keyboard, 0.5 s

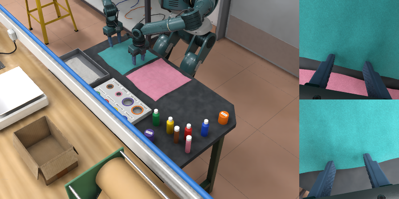R -218 1182 1666, 6 100 -5, -76 1 -65, 50. L -78 1184 1498, -5 100 7, 76 -1 65, 50. Base. Camera 1212, -1 71 71, 100 1 0

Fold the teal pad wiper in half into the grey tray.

R> f15 L> f15
